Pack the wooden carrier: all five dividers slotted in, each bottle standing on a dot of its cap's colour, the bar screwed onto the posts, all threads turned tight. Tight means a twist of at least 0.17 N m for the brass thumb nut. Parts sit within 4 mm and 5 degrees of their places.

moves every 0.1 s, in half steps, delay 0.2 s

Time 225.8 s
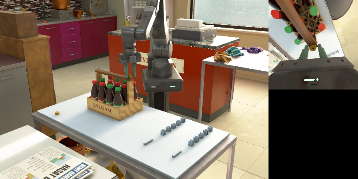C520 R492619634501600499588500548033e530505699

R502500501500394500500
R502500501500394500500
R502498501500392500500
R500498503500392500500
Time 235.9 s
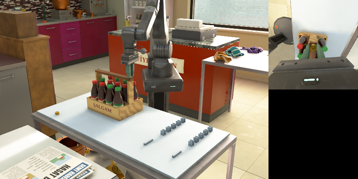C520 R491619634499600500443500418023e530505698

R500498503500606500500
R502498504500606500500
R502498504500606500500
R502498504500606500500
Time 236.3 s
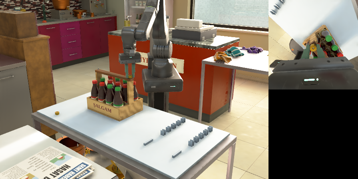C520 R491619634500600501401500484023e530505698

R502498504500604500500
R502498504500604500500
R502498504500606500500
R502498504500608500500
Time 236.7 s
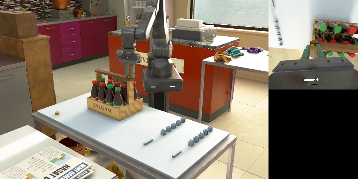C520 R491619634500600500420500560023e530505698

R503498502500608500500
R503498502500610500500
R502498501500610500500
R500498503500610500500
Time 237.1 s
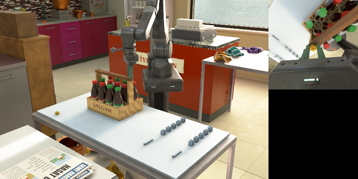C520 R491619634501600500486500599025e530505698

R500498503500602500500
R502498504502566501500
hold
R502498504500506500504
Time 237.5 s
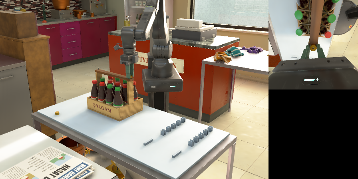C520 R491619634501600499556500583024e530505698

hold
hold
hold
hold
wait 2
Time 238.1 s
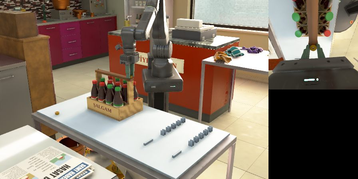C520 R491619634501600500561500580023e530505698

R500498503500500500510
R500498503500500500509
hold
hold
hold
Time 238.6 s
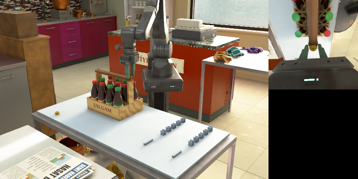C520 R491619634501600500561500579032e530505698

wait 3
R502480501
R502460501
R496440502500496500500
R488434503500492500500
R470452503500482500500
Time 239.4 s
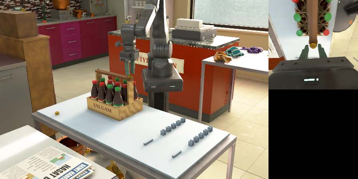C520 R491613634501600500560500580032e531504700

R452480505500470500503
R430512504500458500500
R415536505500448500500
R408548507500444500500
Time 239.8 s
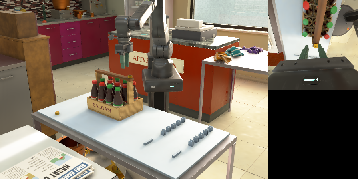C520 R483605635501600500545500589032e529503704

R408550507499442502500
R408548507499442502500
R408548507500442503500
R408548505500442503500
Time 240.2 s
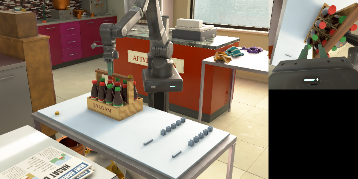C520 R463616636501600500504500600035e518509695

R409548506499442502500
R409548506499444502500
R408548507499444502500
R409548506500442500500
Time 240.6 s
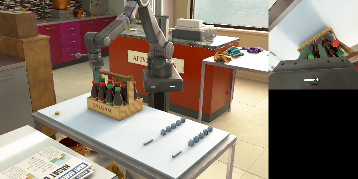C520 R442627637501600500461500592035e504518688

R411548507500442500500
R410546509499442502500
R408546507499442502500
R409548506499444502500
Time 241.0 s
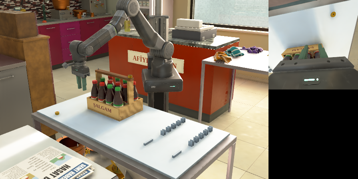C520 R421638638501600501426500567035e489530683

R409548506499444502500
R408548507499442502500
R411550507499444502500
R425560505499454502500
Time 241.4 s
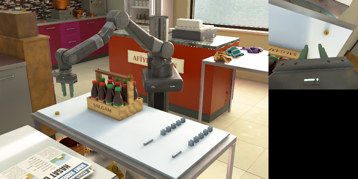C520 R401649639501600500405501530035e475546680

R443566503499464502500
R468556504499476502500
R485540504
R496520502499498502500
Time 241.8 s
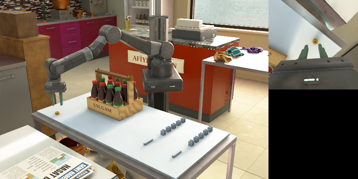C520 R385663640501600500400501498035e463567678

hold
hold
hold
hold
R502500501500504500500
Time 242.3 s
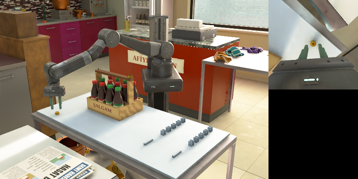C520 R384667640500600500400500495035e461572678

R502504501500508500500
R502508501502516501500
R503512500502522501500
R503518500500522500500
R502522501500518500500
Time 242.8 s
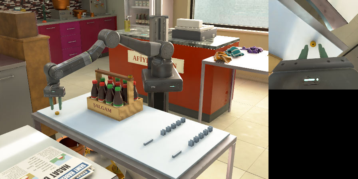C520 R384668640500600500400500502035e461573677

R502524501500512500500
R502522501
R502514501
hold
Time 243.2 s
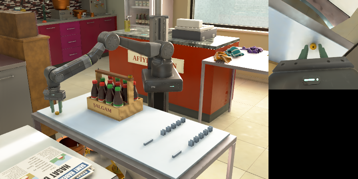C520 R384673639500600501401500515035e461577676

hold
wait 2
R502498504
R502496504
hold
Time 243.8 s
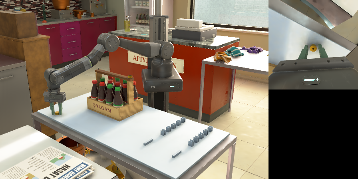C520 R384675639500600501401500516035e460578676

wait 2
R503498502500500500482
hold
R502498501
hold
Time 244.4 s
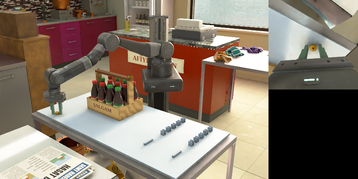C520 R384675640500600501401500516035e460578676

hold
hold
R502488501
R502472501
R505448504499498502500
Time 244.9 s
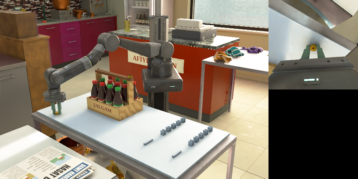C520 R384675640500600501401500516023e460578676

R510424507499492502500
R519410514500480500500
R537412524501464498500
R548424532500450500500
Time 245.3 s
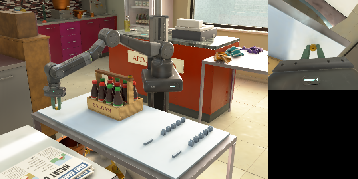C520 R385665640499600500401499513023e462570678

R553436536500444500500
R555444537501442498500
R556446536501442498500
R556444536500442500500
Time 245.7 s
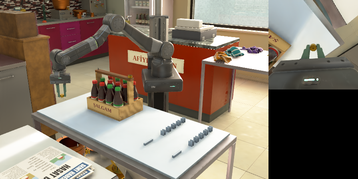C520 R394648646499600500402499479023e470549683

R557444537500442500500
R556446538500440500500
R555446537500440500500
R556446536500442500500
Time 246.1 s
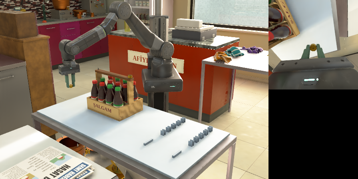C520 R406637654499600500421499439023e480533690

R556446536501442498500
R556446536501442498500
R556446536500442500500
R556446536500440500500
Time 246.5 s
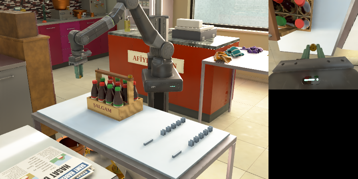C520 R418625661499600500456500410023e490520698

R556446536500440500500
R556448536501442498500
R556452536501442498500
R551470532500448500500
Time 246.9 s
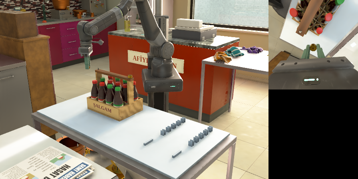C520 R430614669499600499500499400023e503510707

R542498528500456500500
R530522520500468500500
R517534510501482498500
R508528503
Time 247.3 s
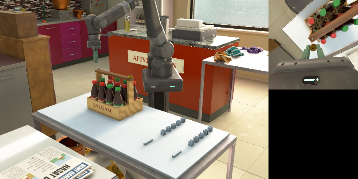C520 R441608676499600500538500408023e512504714

R502514501
R503502502499500502500
hold
hold
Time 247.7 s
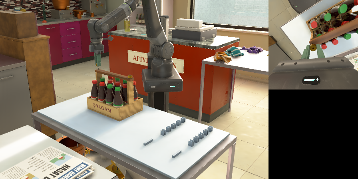C520 R442614677500600500546500411023e512504713

R501502498
R500506497
R501506498
hold
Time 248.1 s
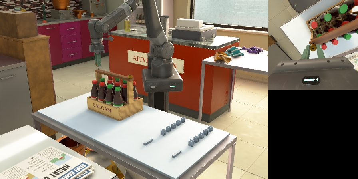C520 R443614677500600500546500411023e512504713

hold
R502500501
hold
hold
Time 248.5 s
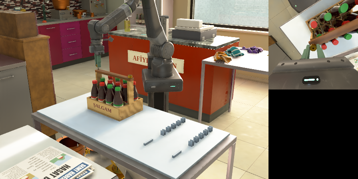C520 R443615677500600500546500411023e511505713

hold
hold
hold
R503500500
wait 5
R502502501
R502506501
R502510501
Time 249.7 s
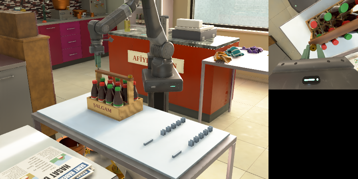C520 R443615677500600500546500411023e511505713

R502510501
R502508501499500502500
R502506501
hold
